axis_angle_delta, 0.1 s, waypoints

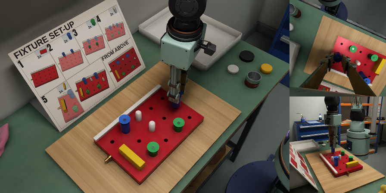R 470 274 122, 0 1 -100, -26 97 1, 33. Camera 129 766 823, 45 -45 -77, -72 -69 -1

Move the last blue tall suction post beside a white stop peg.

position: 1.0 1.0 2.9; rotation: -0.29 0.95 0.15 0.1; gripper: 2.4
